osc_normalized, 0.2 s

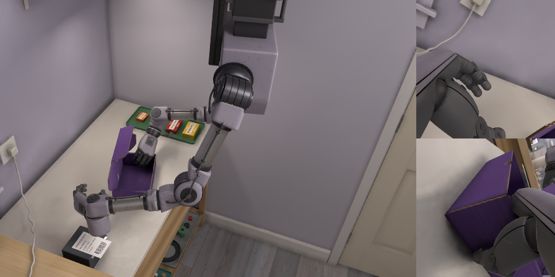R 389 -92 18, 46 16 -87, -10 99 12, 4, tips 15 34 124, 21 53 124, 5 53 125, -11 54 122, -30 55 109. L 515 210 147, -15 -91 -38, -99 16 0, 56, tips 15 -12 124, 24 -83 125, 5 -83 125, -14 -82 122, -36 -83 110. Base. Camera 112 1337 1380, -1 -77 -64, -100 -5 7

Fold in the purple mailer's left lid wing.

[0.000, 0.000, 0.000, 0.000, 0.000, 0.000, 1.00, 0.000, 0.000, 0.000, 0.000, 0.000, 0.000, 0.000, 0.000, 0.000, 0.000, 0.000, 0.000, 0.000, 0.000, 0.000, 0.002, 0.000, -0.002, -0.003, -0.002, 0.004, -0.18, 0.000, 0.000, 0.000, 0.000, 0.000, 0.000, 0.000, 0.000, 0.000, 0.000, 0.000, 0.000, 0.000, 0.000, 0.000, 0.000, 0.000, 0.000]
